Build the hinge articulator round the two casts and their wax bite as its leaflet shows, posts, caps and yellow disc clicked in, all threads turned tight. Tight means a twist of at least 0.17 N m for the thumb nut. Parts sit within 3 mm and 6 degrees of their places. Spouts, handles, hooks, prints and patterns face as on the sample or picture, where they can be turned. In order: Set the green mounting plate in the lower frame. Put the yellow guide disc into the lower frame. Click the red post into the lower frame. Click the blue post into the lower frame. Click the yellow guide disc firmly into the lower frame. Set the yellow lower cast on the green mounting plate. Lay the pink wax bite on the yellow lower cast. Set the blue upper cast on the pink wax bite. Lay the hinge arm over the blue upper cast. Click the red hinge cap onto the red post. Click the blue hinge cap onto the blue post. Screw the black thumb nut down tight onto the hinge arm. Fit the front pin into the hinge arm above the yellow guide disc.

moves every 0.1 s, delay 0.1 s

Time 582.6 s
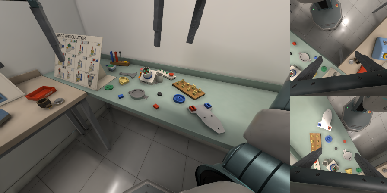C540 R525520344500600500408500460128e600479313 L421527316500600500408500460128e380476244 E476540

R500499499 L500499499
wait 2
R500500499e500497502 L500500499e498498502
Re501495503 Le497495502
Re503493504 Le496493502
Re503492504 Le495492502
Re503490505 Le494490502
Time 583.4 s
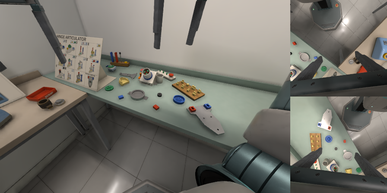C540 R525522344500600500408500460128e601479314 L421529316500600500408500460128e379477244 E476540

Re504489505 Le494488502
Re504487506 Le493487502
Re505486506 Le493486503
Re505484506 L500500499e493484503
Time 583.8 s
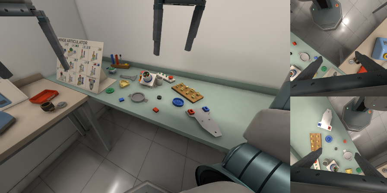C540 R525529344500600500408500460128e602482315 L421536316500600500408500460128e377479244 E476540

Re505483507 Le492483504
R500500498e505482507 Le492482504
Re505482508 Le492482504
Re504482508 Le492482505
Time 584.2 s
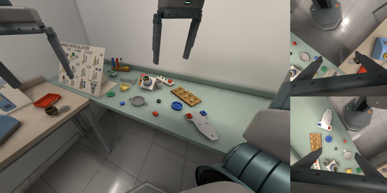C540 R525537344500600500408500460128e604483317 L421543316500600499408500460128e374480245 E476540

Re504482508 Le493482505
Re503482508 Le493482505
Re503482508 Le493482506
Re503482508 Le493482506
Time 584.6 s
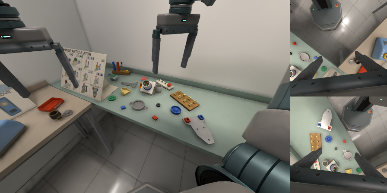C540 R525546344500600500408500460128e606486319 L421552316500600500408500460128e372483246 E476540

Re502482508 Le494482506
Re502482508 Le494483506
Re501482508 Le494483507
Re501482508 Le495483507
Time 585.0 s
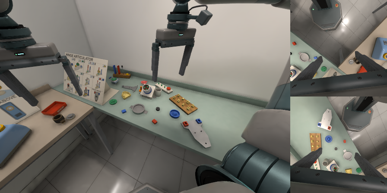C540 R525555344500600500408500460128e607489321 L421561316500600500408500460128e370486248 E476540

Re501482508 Le495483507
Re500482508 Le495483507
R500498499e500482508 Le496483508
Re500483508 Le496483507
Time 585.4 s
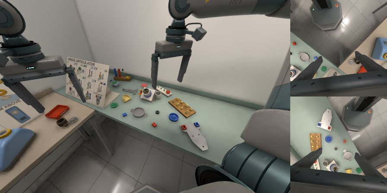C540 R525564344500600500408500460128e607493323 L421571316500600500408500460128e369490250 E476540

Re499485507 L500499498e497486507
Re499488506 Le497489506
L500498498
Re499493504 Le498494504
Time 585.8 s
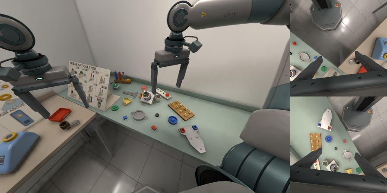C540 R525571344500600500408500460128e607495325 L421577315500600499408500460128e368492251 E476540

R500498498 L500498499
hold
hold
hold
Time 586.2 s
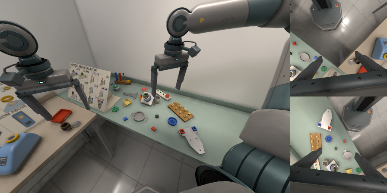C540 R525572344500600500408500460128e608496325 L421579315500600500408500460128e368493252 E476540

hold
B500501495
B501504488
B502506479
B503509471
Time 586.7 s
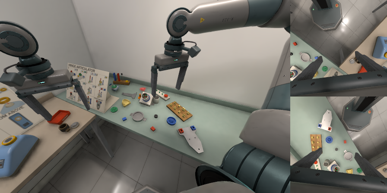C540 R525572344500600500408500460128e607496325 L421579315500600500408500460128e367493252 E476540

B504511464
B505513456
B506515449
B507517443
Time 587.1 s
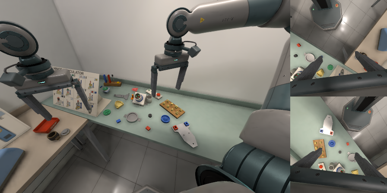C540 R525572344500600500408500460128e607496325 L421579316500600500408500460128e368493252 E476540

B508518437
B508520432
B508521427
B509522423
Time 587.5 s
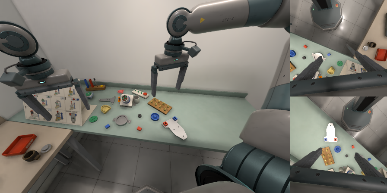C540 R525572344500600500408500460128e608496325 L421579315500600499408500460128e368493252 E476540

B510523420
B510524418
B510524417
B510524417
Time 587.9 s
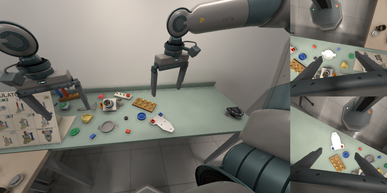C540 R525572344500600500408500460128e608496325 L421579316500600499408500460128e368493252 E476540

B510524417
B510524417
R500499499 B510523419
B509522423
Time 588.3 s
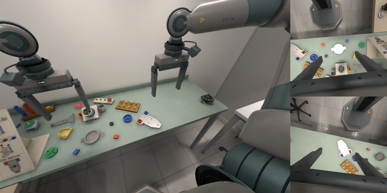C540 R525572344500600500408500460128e606496328 L421579316500600499408500460128e368493248 E476540

B508521427
B508520430
B508519435
B507517441
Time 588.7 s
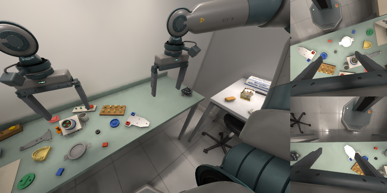C540 R525572344500600500408500460128e606496327 L421579315500600499408500460128e368493249 E476540

B506515448
B505513455
B504511462
B503509469
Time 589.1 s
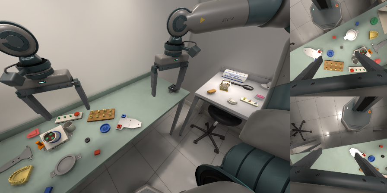C540 R525572344500600500408500460128e608496325 L421579315500600499408500460128e368493252 E476540

B502507477
B501505486
B501502494
hold
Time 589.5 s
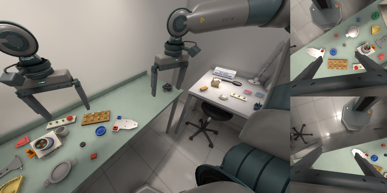C540 R525572344500600500408500460128e608496325 L421579315500600500408500460128e368493252 E476540

hold
hold
hold
hold
E506501
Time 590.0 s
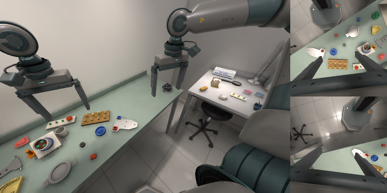C540 R525572344500600500408500460128e608496325 L421579315500600500408500460128e368493252 E476540

E528504
E560509
E594514
E619517
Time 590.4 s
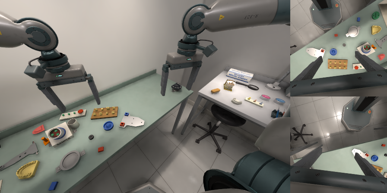C542 R548572337500600500402500479128e625495302 L440578330500600500402500479128e375492278 E488541

E630519
E624518
E602515
E568510
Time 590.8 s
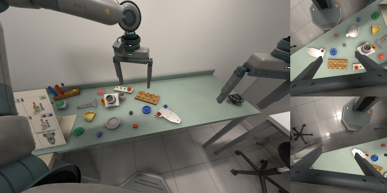C546 R599570294500600500406500535128e645493223 L504576346500600500406500535128e422490338 E521546

hold
hold
hold
hold
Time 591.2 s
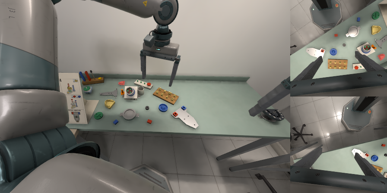C547 R604569286500600500410500543128e644493211 L514576345500600500410500543128e431490344 E525547

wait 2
L492502498500497500460
L483506497501492500460
L467513496501484499460
L453518495501476499472e459504492
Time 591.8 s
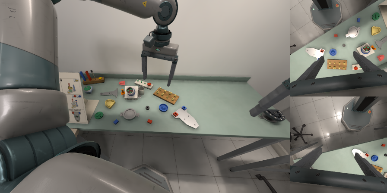C547 R604570286500600500410500543128e644493211 L511577345500600500408499538088e427490343 E525547

L442522494502467499500e448512493
L437525492502461500500e443522495
L435527492503456500500e440534498
L435528492502453501500e439542498
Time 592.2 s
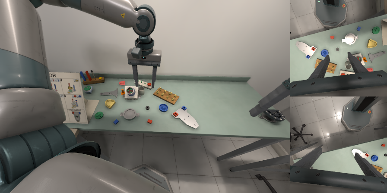C547 R604570286500600500410500543128e644493211 L494585343500600502400500503071e409496341 E525547

L435528492502451501500e441544494
L436527492503450502500e443549493
L437527492503449502500e445550489
L438527492503449503500e447553487
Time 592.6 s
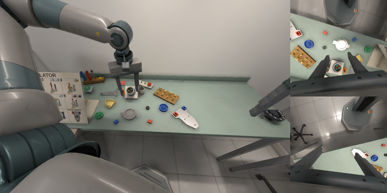C547 R604569286500600500410500543128e644493211 L473594341498600505413500451071e389511339 E525547

L438527492502449503500e449552481
L438528491502449503500e449556476
L437529491501450503500
L437531491501451504500
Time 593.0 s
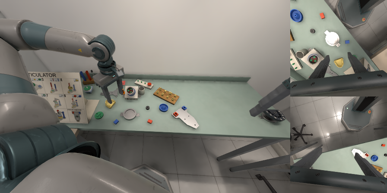C547 R604569286500600500410500543128e644493211 L453603339493600504454500411071e371530331 E525547

L437532490501453504500
L439534490500456504500
L444535490500462503500
L452534492500469503500
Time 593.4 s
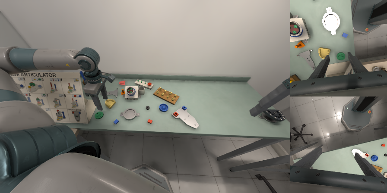C547 R604569286500600500410500543128e644493211 L433614336488599499504499400071e357548316 E525547

L467530494500479502500
L481524496500488502500
L493515498
L498507499
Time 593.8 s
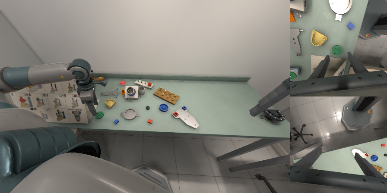C547 R604569286500600500410500543128e645493212 L423623335487599496527499404071e352556308 E525547

hold
hold
hold
hold
hold
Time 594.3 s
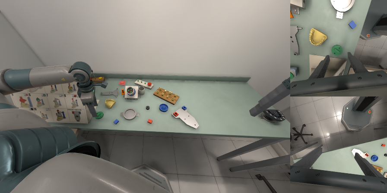C547 R604569286500600500410500543128e644493212 L422625335487599496528500404071e352556308 E525547

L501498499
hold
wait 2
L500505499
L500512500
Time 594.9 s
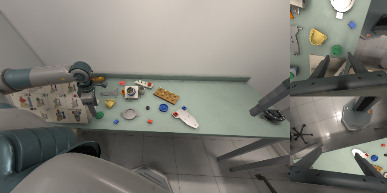C547 R604569286500600500410500543128e644493212 L422625335487599496528500404071e352556308 E525547

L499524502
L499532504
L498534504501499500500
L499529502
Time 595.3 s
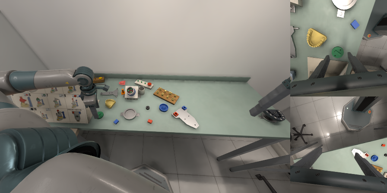C547 R604569286500600500410500543128e644493211 L422635336486599496528500404071e353556309 E525547

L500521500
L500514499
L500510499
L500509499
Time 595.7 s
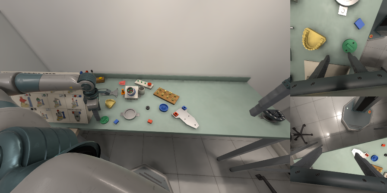C547 R604569286500600500410500543128e644493212 L422639337487599496529500404071e353556311 E525547

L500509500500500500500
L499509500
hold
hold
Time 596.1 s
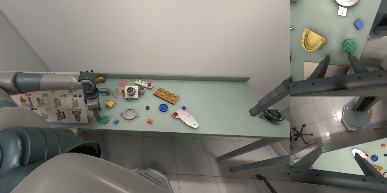C547 R604569286500600500410500543128e644493212 L422639337487599494528498404071e353555311 E525547

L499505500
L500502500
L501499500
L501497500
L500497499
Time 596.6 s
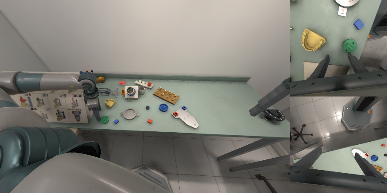C547 R604569286500600500410500543128e644493212 L423639337487599494528498404071e353555311 E525547

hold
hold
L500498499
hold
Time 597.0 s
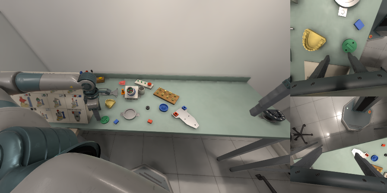C547 R604569286500600500410500543128e644493211 L423638336487599496529500404071e353555311 E525547

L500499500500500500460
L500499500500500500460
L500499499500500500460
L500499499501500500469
